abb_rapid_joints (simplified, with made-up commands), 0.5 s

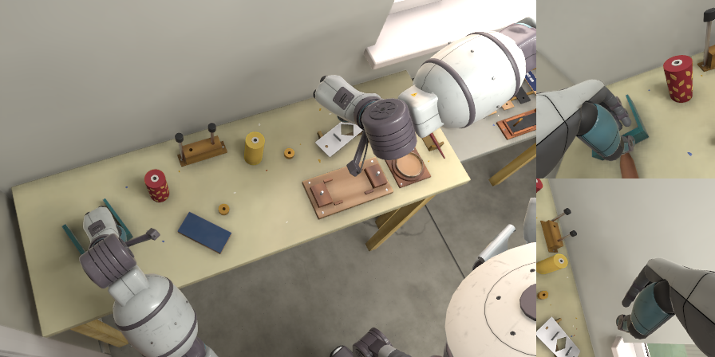R joints 146 53 -115 139 53 -95 63, 591 -242 340, 19 -56 -81, 98 17 11, 7, tips 22 38 152, 24 76 154, 8 54 92. L joints 46 14 5 105 20 -92 0, 752 306 63, 0 -8 -100, -100 4 0, 20, tips 22 -39 152, 30 -78 154, 6 -81 154. Torso joints 485. Base. Camera 312 326 1237, 24 -32 -91, -66 -74 8
T_ROB_R: MoveAbsJ [146.4,53.1,-114.7,138.9,53.5,-94.7,63.3], v10, fine, tool0;
T_ROB_R: g_MoveTo 7.3;
T_ROB_R: Set_thumb [21.7,37.6,152.5];
T_ROB_R: Set_index [23.7,76.2,154.4];
T_ROB_R: Set_middle [8.3,54.4,92.0];
T_ROB_L: MoveAbsJ [45.8,14.2,5.1,105.2,20.1,-92.4,0.2], v10, fine, tool0;
T_ROB_L: g_MoveTo 20.2;
T_ROB_L: Set_thumb [22.0,-38.7,151.9];
T_ROB_L: Set_index [29.6,-77.7,153.6];
T_ROB_L: Set_middle [6.0,-81.0,154.0];
Set_torso [484.5];
Set_base [0.0,0.0,0.0];

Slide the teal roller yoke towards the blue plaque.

T_ROB_R: g_MoveTo 9.6;
T_ROB_R: Set_thumb [21.1,36.6,152.8];
T_ROB_R: Set_index [23.1,78.9,154.4];
T_ROB_R: Set_middle [8.2,54.3,92.6];
T_ROB_L: MoveAbsJ [43.6,13.9,5.3,104.0,20.6,-88.8,-0.9], v60, fine, tool0;
T_ROB_L: g_MoveTo 27.7;
T_ROB_L: Set_thumb [21.4,-33.1,153.6];
T_ROB_L: Set_index [29.7,-81.9,154.1];
T_ROB_L: Set_middle [5.9,-82.4,155.2];
Set_base [0.0,0.1,0.0];
